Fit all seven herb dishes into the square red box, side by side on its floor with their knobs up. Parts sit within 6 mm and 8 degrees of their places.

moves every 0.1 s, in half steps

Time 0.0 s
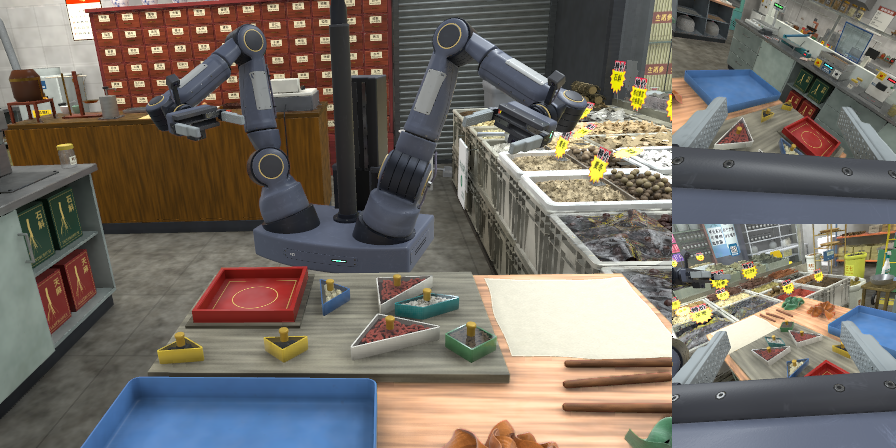C520 R431541534574507433433507426110e435500624 L566546493416507446447469579110e569505575

L500500500500500500460
L498502498500500500460
L498506496502498498460
L495518484503494494460
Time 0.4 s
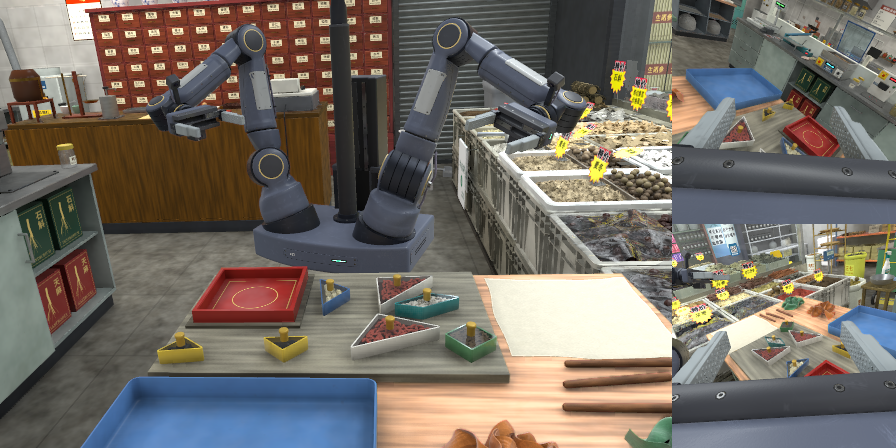C520 R432541534574507433433507426110e434500624 L566547492417508445445469578087e569505575

L489536469505490489460
L482556453509488483460
L481566444512484479500
L480572440512480479500
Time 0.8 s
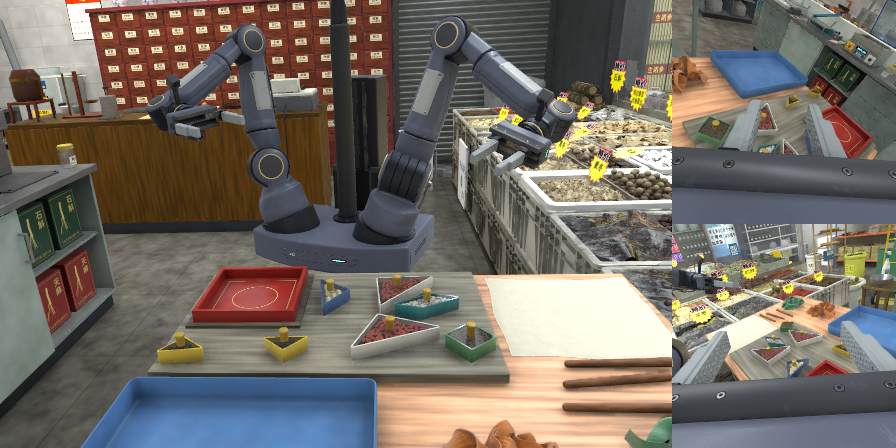C520 R432541534574507433433507426110e434500624 L563558482423521439436471571044e567504570

L480574438512480479500
L478576438512482477500
L478574438512480477500
L480574438514480477500
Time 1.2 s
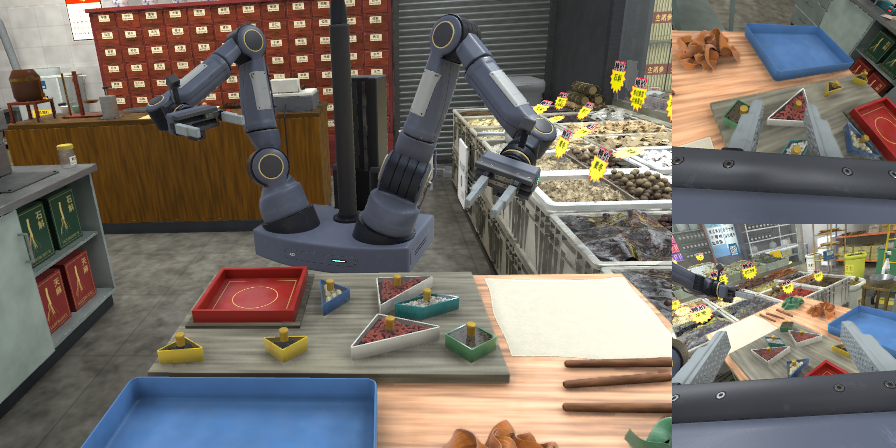C520 R432541534574507433433507426110e435500624 L558577467440540431420478556040e565503562

L480574438514480477500
L480574438512480477500
L478576438512480477500
L478574438512480477500
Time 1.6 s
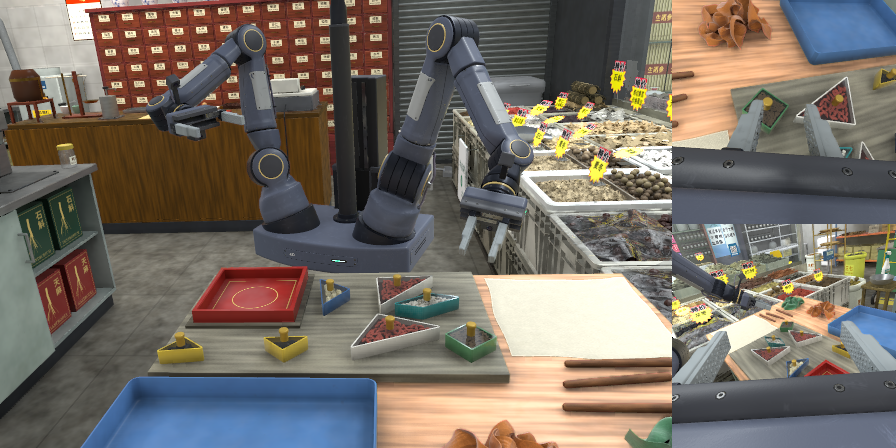C520 R431541534574507433433507426110e435500624 L553593453458556428410488543040e560503548

L480572438512480477500
L483566445510482481500
L484556453509484483500
R500498504 L489538467507490487500
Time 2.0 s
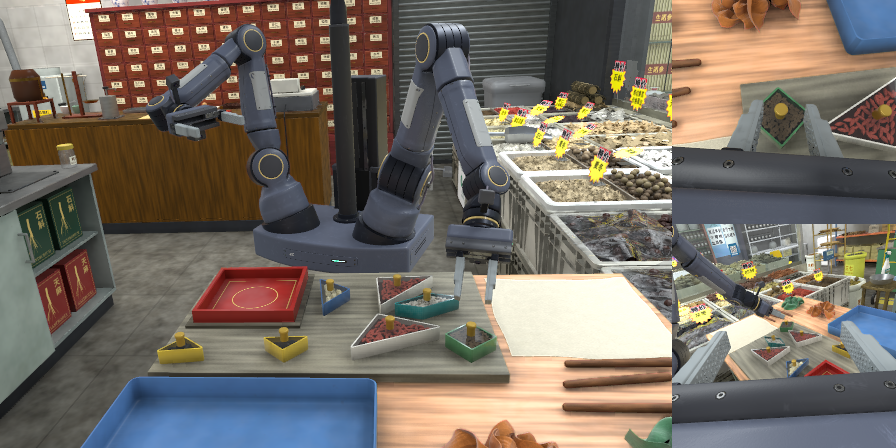C520 R431541534574507433433507426110e435500624 L549607441476566429405498531040e552507531

L492520483503494494500
L497506494
L500500500500500498500
hold
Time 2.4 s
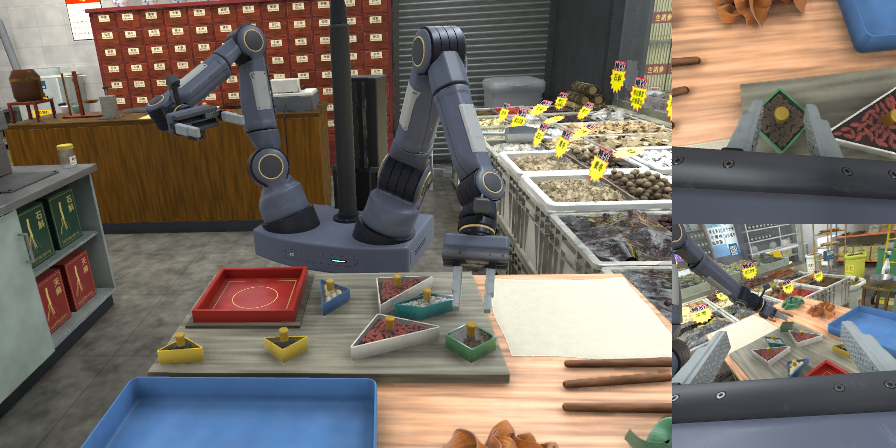C520 R431541534574507433433507426110e435500624 L549609440479568430404500529040e549508527

hold
hold
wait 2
L500496504
hold
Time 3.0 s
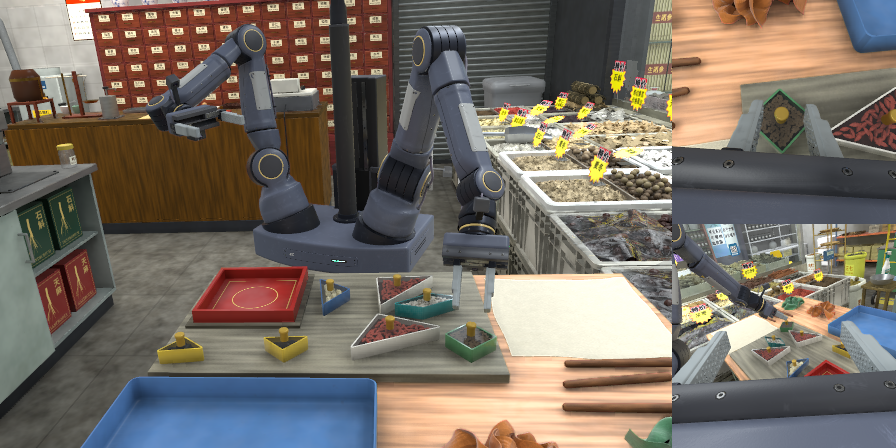C520 R431541534574507433433507426110e435500624 L549609440478568430404500529040e549508528

hold
hold
L500508498
L499518494e484510475
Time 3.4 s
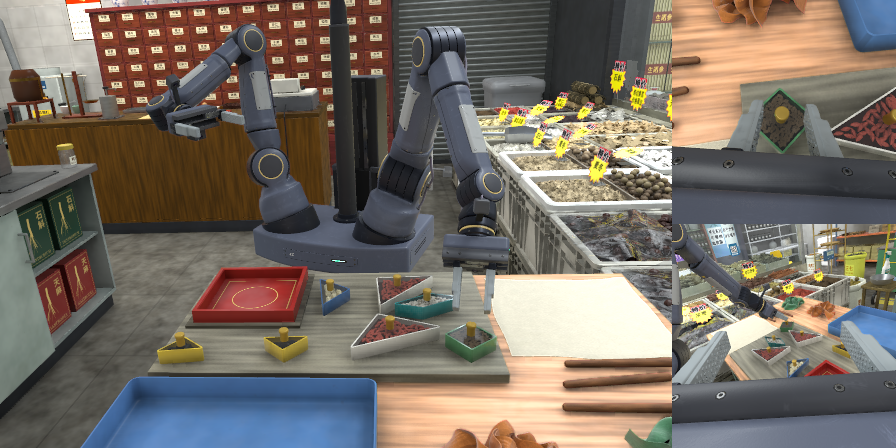C520 R431541534574507433433507426110e435500624 L549610439478568430404500529040e549508527

L499524492e479514468
L497526492
L499524492500498500500
L497518494500498500460
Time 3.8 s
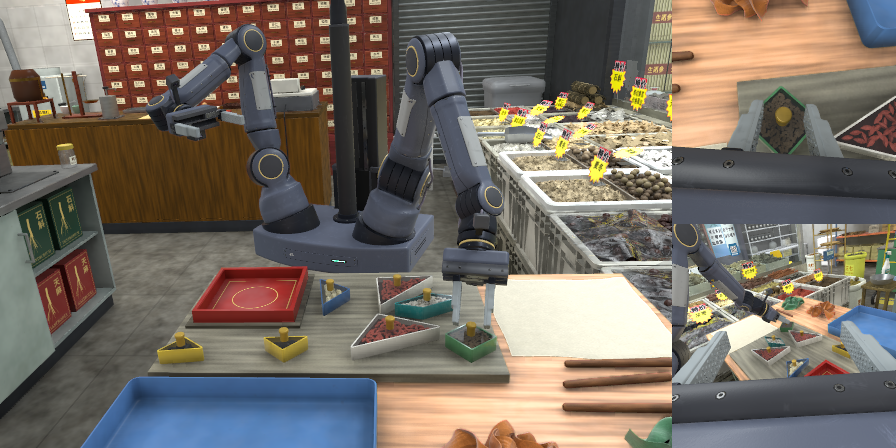C520 R431541534574507433433507426110e435500624 L548616437479568430404500529040e545511520

L500510498
hold
hold
L500498502
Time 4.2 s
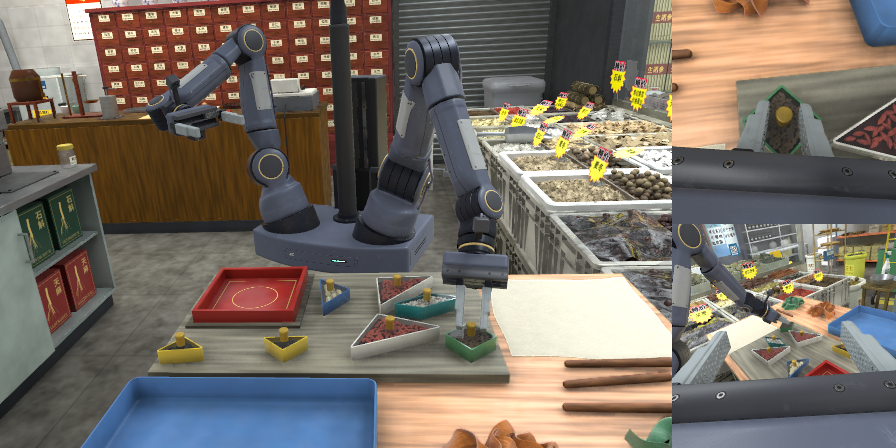C520 R431541534574507433433507426110e435500624 L548617437479568429404500529021e544512519

hold
hold
hold
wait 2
L500492502
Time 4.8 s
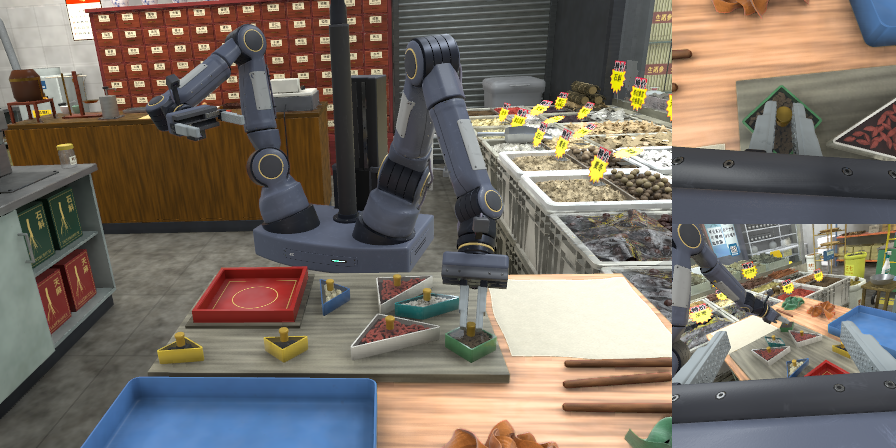C520 R431541534574507433433507426110e435500624 L548617437479568430404500529015e544512519

L500480502
L494456505500504500500
L487434509500508500500
L468428519500514500500
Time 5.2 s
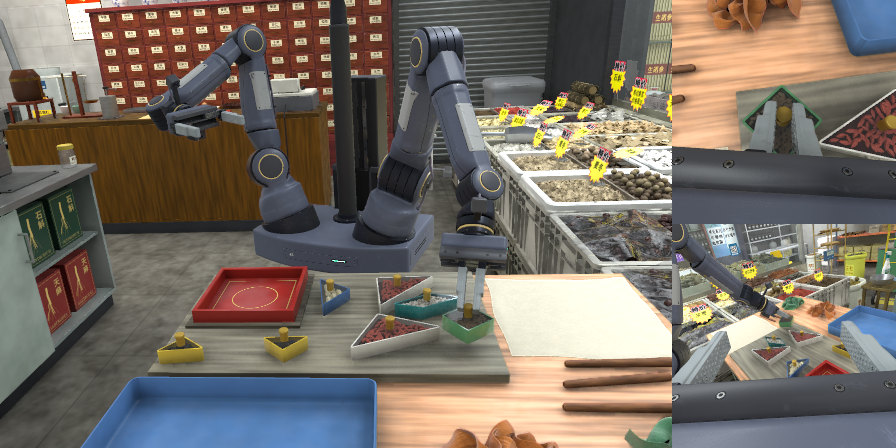C520 R431541534574507433433507426110e435500624 L547609438477568430405500531014e548508527

L451436531498522500500
L435458540500530500500
L426480545500534502500
L420492545500536502500
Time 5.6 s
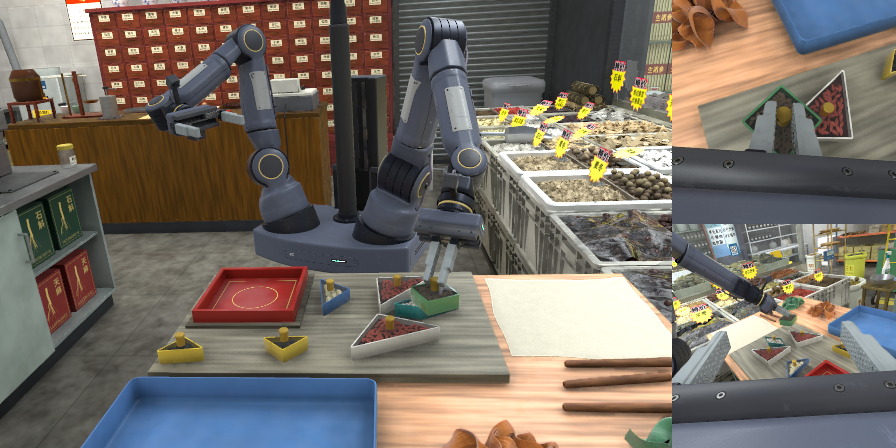C520 R431541534574507433433507426110e435500624 L531599447461567437415500553014e552504538

L420498547500536500500
L422500547500536500500
L422498547500536500500
L422498547500536500500
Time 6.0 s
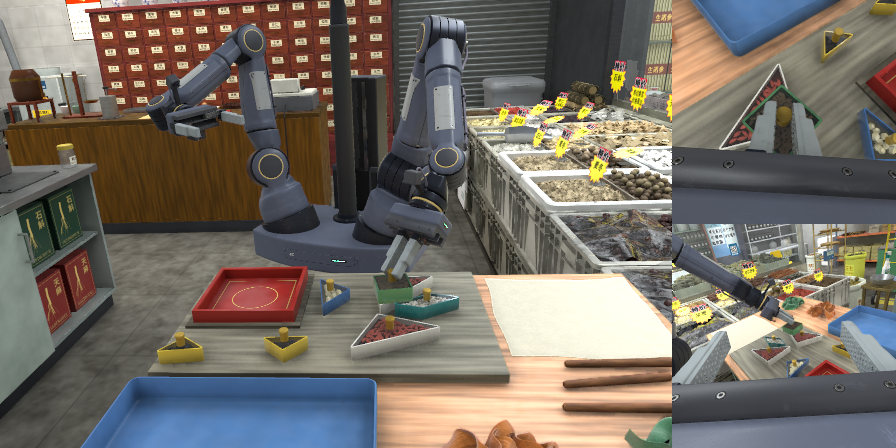C520 R431541534574507433433507426110e435500624 L514599457446568450432500574014e553503540

L424498547500536500500
L422498547500536502500
L422498547500536502500
L422498547500536500500
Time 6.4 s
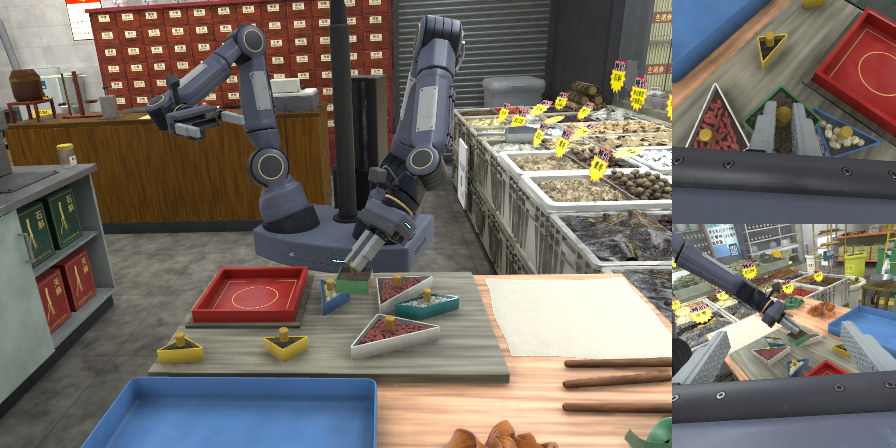C520 R431541534574507433433507426110e435500624 L497599467434567467455500589014e551503539

L422500547500536500500
L424498547500536500500e468500485
L426498545500536500500
L424500547500536500500
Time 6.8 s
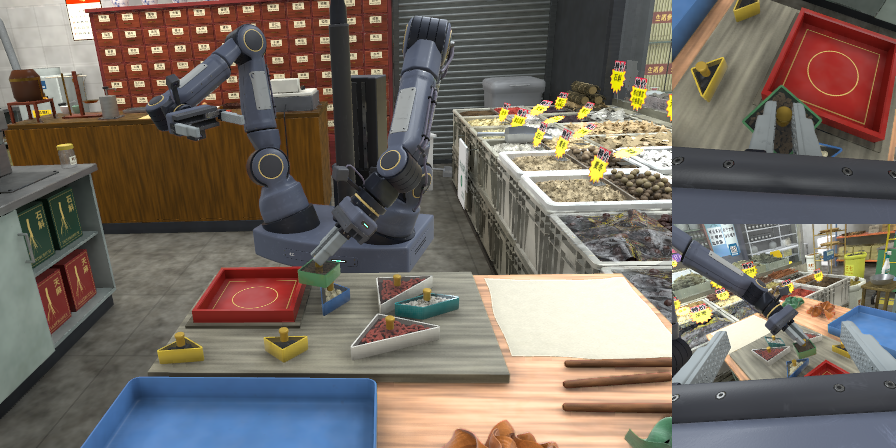C520 R431541534574507433433507426110e435500624 L482599476428568484478500597014e545503536

L424504547500534502500
L424510547500536502500
L428518547500536500500
L436522542500530500500
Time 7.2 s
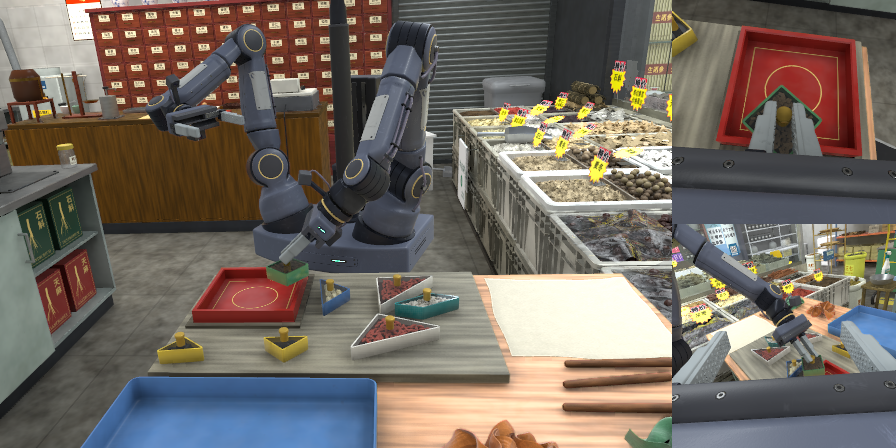C520 R431541534574507433433507426110e435500624 L464602487427568506507500600014e536505530

L447522535500524502500
L466516523500516502500
L485508511500508500500
L496502504
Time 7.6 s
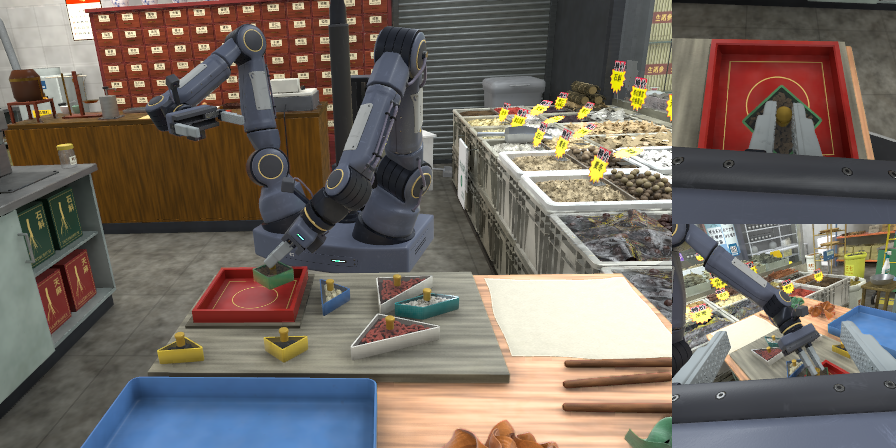C520 R431541534574507433433507426110e435500624 L457606491427568513518500598014e530507526

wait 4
L502498500
hold
hold
L502500502
hold
hold
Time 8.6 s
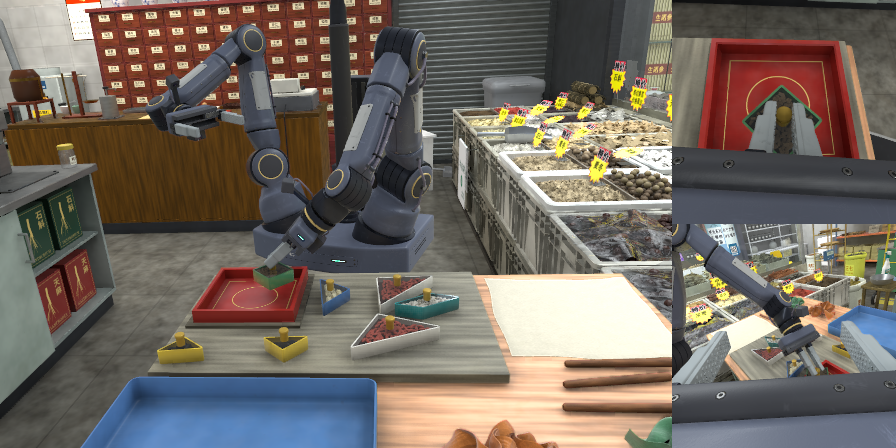C520 R431541534574507433433507426110e435500624 L457606491427567513518500598014e529508526

L502502500498500500500
L502506500
L502512502
L502518502
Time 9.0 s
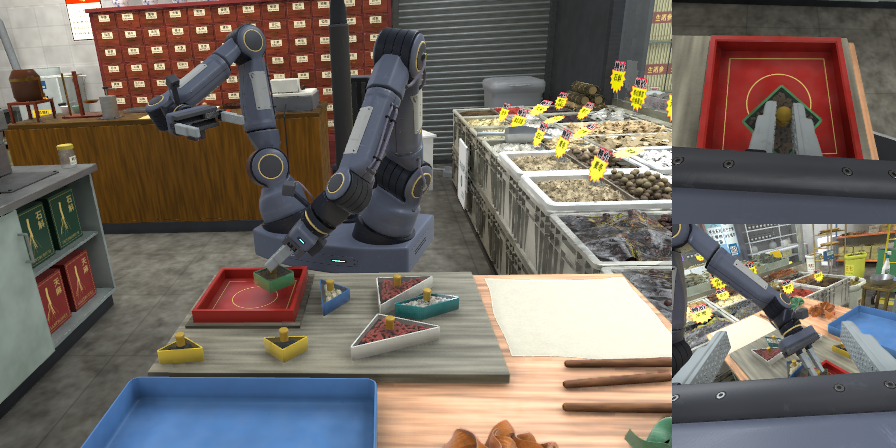C520 R431541534574507433433507426110e435500624 L457607491427568513518500598014e529508525

L502524500
L502524500
L502522502
L502520502
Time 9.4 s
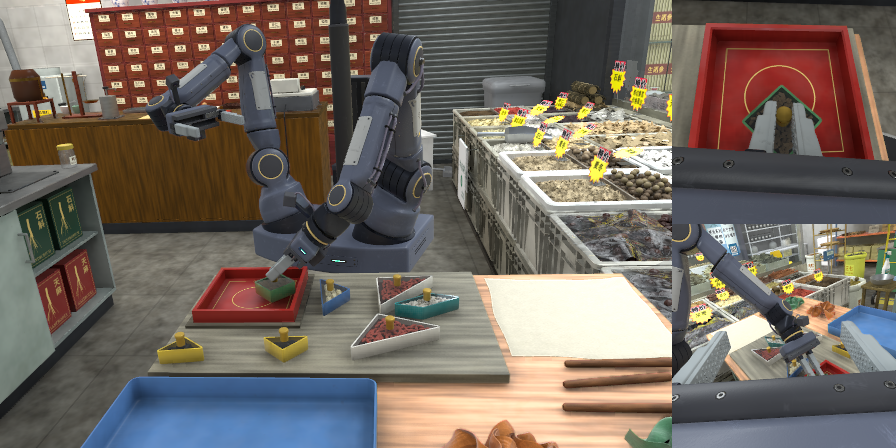C520 R431541534574507433433507426110e435500624 L457613491427568513518500598014e527510521

L500514502
L500508502
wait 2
L502500502500500500526
hold
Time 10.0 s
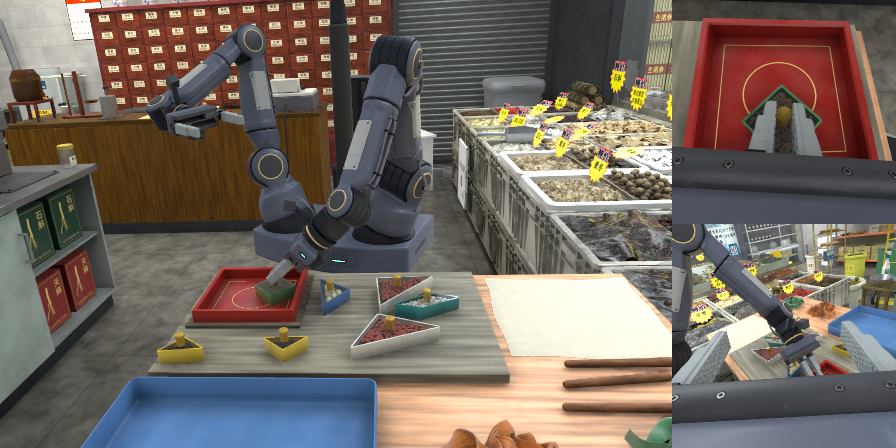C520 R431541534574507433433507426110e435500624 L457615491427568513518500598014e527511520

hold
hold
hold
hold
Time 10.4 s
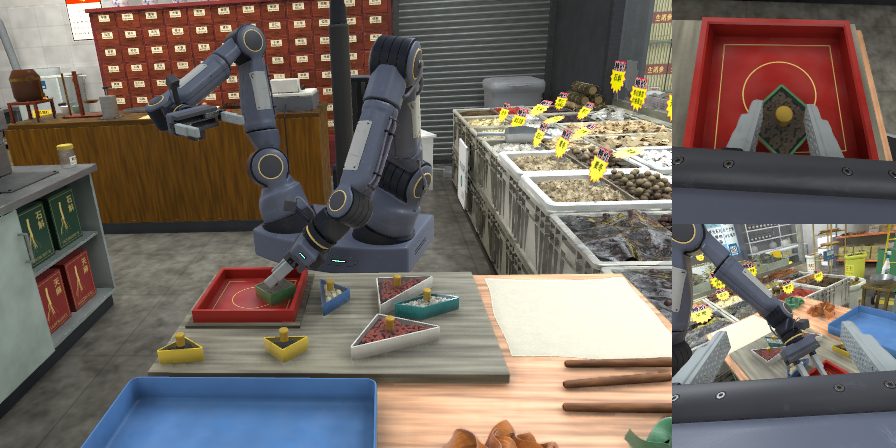C520 R431541534574507433433507426110e435500624 L457615491427568513518500598040e527511520

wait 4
R500500502500500500460 L502494500
R500500502500500500460 L502486500
R502498502500500500460 L504468500
R502498502 L508452499498498500500
